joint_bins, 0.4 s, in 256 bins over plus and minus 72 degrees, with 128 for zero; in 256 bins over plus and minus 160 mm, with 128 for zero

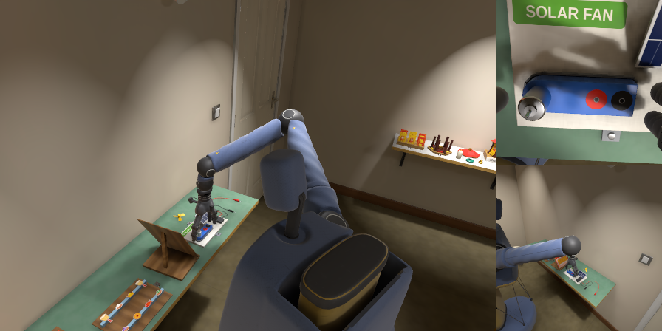R joints 117 33 -126 115 -61 12 -123, 695 -166 831, 0 2 -100, 35 -94 -1, 136, tips 0 -80 177, 15 78 179, -15 78 178. Torso joints 569. Base. Camera -394 632 1950, 62 -61 -49, -67 -74 7

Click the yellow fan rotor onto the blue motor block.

132 128 132 124 122 135 156 181 128 135 128 128 115 128 128 114 128 128 128 128 128
